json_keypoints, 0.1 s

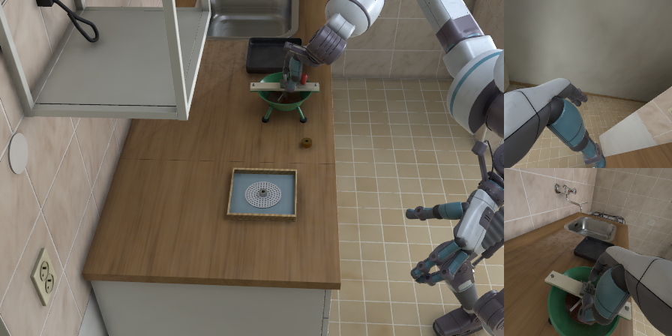R 536 -576 99, 33 -14 -93, -39 -92 0, 19, tips 24 30 133, 26 84 135, 8 54 93. L 622 199 219, 67 -46 -59, -45 -88 17, 119, tips 21 14 152, 30 -130 154, 6 -130 154. Base. Camera 1248 832 1216, -28 -67 -68, -91 41 -3
{"right": {"points": [495.8, -560.0, 210.9, 543.3, -558.6, 99.1, 528.5, -594.1, 99.0], "thumb": [24.0, 30.2, 133.0], "index": [25.5, 83.9, 135.0], "middle": [8.3, 54.4, 93.4]}, "left": {"points": [541.7, 253.3, 289.1, 590.8, 137.6, 230.3, 653.5, 259.5, 207.2], "thumb": [21.4, 13.5, 151.9], "index": [29.9, -129.6, 153.6], "middle": [5.8, -130.1, 154.5]}, "base": [0.0, 0.0, 0.000]}

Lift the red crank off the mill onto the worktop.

{"right": {"points": [495.1, -559.3, 204.9, 541.7, -560.1, 93.1, 528.7, -591.2, 93.0], "thumb": [24.0, 33.3, 133.0], "index": [25.6, 78.9, 135.0], "middle": [8.3, 54.4, 93.7]}, "left": {"points": [541.4, 253.5, 289.2, 590.5, 137.9, 230.5, 653.2, 259.7, 207.3]}, "base": [-0.1, 0.2, 0.000]}
